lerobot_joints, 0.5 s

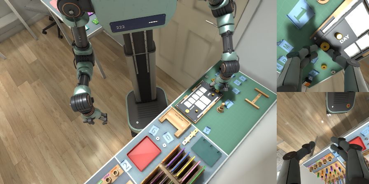R joints -5 11 114 12 -109 -85, 381 -280 202, 0 0 -100, 0 100 0, 41, tips 0 -30 145, 12 28 147, -12 28 147. L joints -34 40 94 37 -60 82, 209 457 43, -3 2 -100, -20 -98 -2, 27, tips 0 22 145, 12 -22 147, -12 -21 146. Torso joints 911. Base. Camera 738 -23 1069, -50 -2 -87, 12 99 -10
{"right_j1.pos": -5.0, "right_j2.pos": 11.2, "right_j3.pos": 114.0, "right_j4.pos": 11.7, "right_j5.pos": -108.7, "right_j6.pos": -85.2, "right_grip.pos": 32, "right_thumb_x.pos": 0.0, "right_thumb_y.pos": -29.5, "right_thumb_z.pos": 145.5, "right_index_x.pos": 11.5, "right_index_y.pos": 28.3, "right_index_z.pos": 146.6, "right_middle_x.pos": -11.5, "right_middle_y.pos": 28.3, "right_middle_z.pos": 146.6, "left_j1.pos": -34.3, "left_j2.pos": 40.4, "left_j3.pos": 93.9, "left_j4.pos": 37.4, "left_j5.pos": -60.5, "left_j6.pos": 82.3, "left_grip.pos": 21, "left_thumb_x.pos": 0.0, "left_thumb_y.pos": 22.2, "left_thumb_z.pos": 145.2, "left_index_x.pos": 11.5, "left_index_y.pos": -21.9, "left_index_z.pos": 146.6, "left_middle_x.pos": -11.5, "left_middle_y.pos": -21.1, "left_middle_z.pos": 146.4, "t1.pos": 910.5, "forward.pos": 0.0, "left.pos": 0.0, "turn_left.pos": 0.0}

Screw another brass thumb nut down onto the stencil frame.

{"right_j1.pos": -5.0, "right_j2.pos": 11.2, "right_j3.pos": 114.1, "right_j4.pos": 11.7, "right_j5.pos": -108.7, "right_j6.pos": -85.2, "right_grip.pos": 33, "right_thumb_x.pos": 0.0, "right_thumb_y.pos": -29.5, "right_thumb_z.pos": 145.5, "right_index_x.pos": 11.5, "right_index_y.pos": 28.5, "right_index_z.pos": 147.0, "right_middle_x.pos": -11.5, "right_middle_y.pos": 28.5, "right_middle_z.pos": 147.0, "left_j1.pos": -33.7, "left_j2.pos": 41.1, "left_j3.pos": 95.3, "left_j4.pos": 39.4, "left_j5.pos": -59.9, "left_j6.pos": 82.8, "left_grip.pos": 23, "left_thumb_x.pos": 0.0, "left_thumb_y.pos": 23.6, "left_thumb_z.pos": 146.0, "left_index_x.pos": 11.5, "left_index_y.pos": -21.4, "left_index_z.pos": 146.6, "left_middle_x.pos": -11.5, "left_middle_y.pos": -21.5, "left_middle_z.pos": 146.4, "t1.pos": 910.5, "forward.pos": 0.0, "left.pos": 0.0, "turn_left.pos": 0.0}
